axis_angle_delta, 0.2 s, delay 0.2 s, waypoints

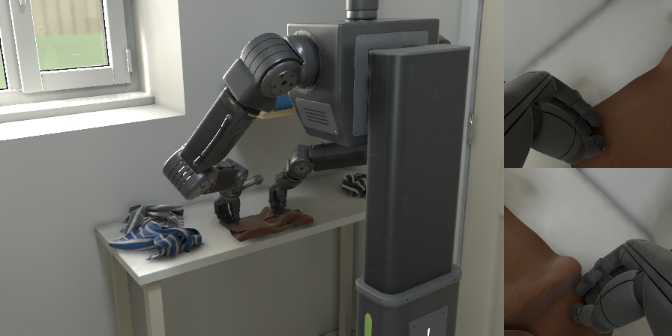R 502 -93 812, -4 7 -100, 100 0 -4, 8, tips 12 28 104, 17 49 105, 3 48 104, -10 51 102, -23 53 92. L 512 54 813, -5 -17 -98, -99 10 3, 8, tips 12 -28 105, 18 -50 105, 4 -47 104, -10 -49 101, -24 -53 92. Base. Camera -798 792 1420, 82 -50 -29, -53 -85 -3

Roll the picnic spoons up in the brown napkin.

right position: 2.5 -0.2 -0.2; rotation: -0.19 0.79 -0.58 0.1; gripper: 1.3; thumb: 0.0 0.0 0.0; index: 0.0 0.3 0.1; middle: 0.0 0.8 0.3; ring: 0.0 0.1 0.0; little: 0.0 0.1 0.0
left position: 2.4 0.5 -0.3; rotation: -0.53 0.23 -0.81 0.8; gripper: 1.3; thumb: 0.0 0.0 0.0; index: 0.0 0.0 0.0; middle: 0.0 -1.0 0.4; ring: 0.0 -0.5 0.2; little: 0.0 -0.1 0.0
base: 0.0 0.0 0.0
